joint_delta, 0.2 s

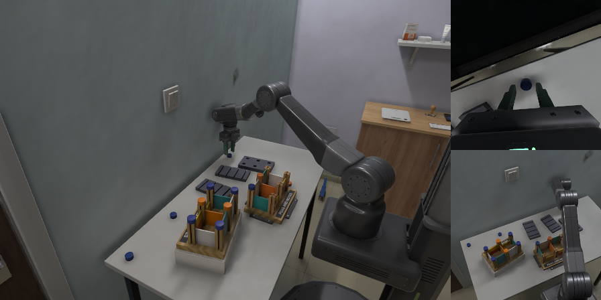R joints 22 74 35 0 70 -7, 706 -337 35, 0 0 -100, -27 -96 0, 41. Torso joints 463. Base. Camera 121 838 747, 41 -78 -47, -89 -46 1

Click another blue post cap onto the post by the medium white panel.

R500512501500487500500 B500500500
